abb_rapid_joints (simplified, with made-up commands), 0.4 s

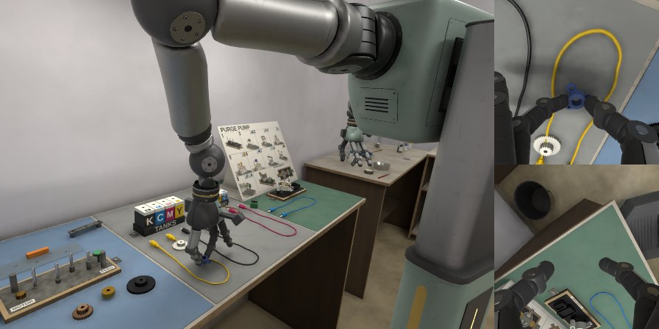R joints 107 56 -124 114 -67 0 -24, 463 -311 147, 1 0 -100, -98 18 -1, 50, tips 0 -35 145, 23 103 129, 0 33 147, -23 101 131. L joints 76 102 -122 128 -49 -23 48, 210 450 31, 1 0 -100, -53 85 -1, 15, tips 0 17 145, 23 -84 143, 0 -16 146, -23 -82 143. Torso joints 827. Base. Camera -362 702 427, 82 -51 -26, -51 -86 7
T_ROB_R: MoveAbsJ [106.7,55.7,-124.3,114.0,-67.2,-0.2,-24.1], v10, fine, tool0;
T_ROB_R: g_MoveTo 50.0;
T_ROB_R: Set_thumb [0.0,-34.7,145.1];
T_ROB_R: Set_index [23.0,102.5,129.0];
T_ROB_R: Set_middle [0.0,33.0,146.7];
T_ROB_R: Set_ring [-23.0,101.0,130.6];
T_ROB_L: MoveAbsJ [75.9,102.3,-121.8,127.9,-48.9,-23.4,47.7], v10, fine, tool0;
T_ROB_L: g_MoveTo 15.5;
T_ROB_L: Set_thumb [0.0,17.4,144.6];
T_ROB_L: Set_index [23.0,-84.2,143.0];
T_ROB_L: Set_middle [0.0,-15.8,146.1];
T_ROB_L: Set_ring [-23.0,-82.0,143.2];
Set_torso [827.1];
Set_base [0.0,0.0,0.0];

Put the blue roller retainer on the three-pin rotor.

T_ROB_R: MoveAbsJ [106.6,55.6,-124.3,113.8,-67.2,-0.1,-24.2], v10, fine, tool0;
T_ROB_R: g_MoveTo 50.1;
T_ROB_R: Set_thumb [0.0,-35.1,145.1];
T_ROB_R: Set_index [23.0,102.6,128.9];
T_ROB_R: Set_middle [0.0,33.1,146.7];
T_ROB_R: Set_ring [-23.0,102.9,128.8];
T_ROB_L: MoveAbsJ [78.5,106.6,-106.1,136.9,-67.6,-17.1,54.9], v300, fine, tool0;
T_ROB_L: g_MoveTo 0.9;
T_ROB_L: Set_thumb [0.0,11.8,143.1];
T_ROB_L: Set_index [23.0,-88.5,140.0];
T_ROB_L: Set_middle [0.0,-6.7,143.1];
T_ROB_L: Set_ring [-23.0,-78.6,145.0];
Set_base [0.1,-0.1,0.0];
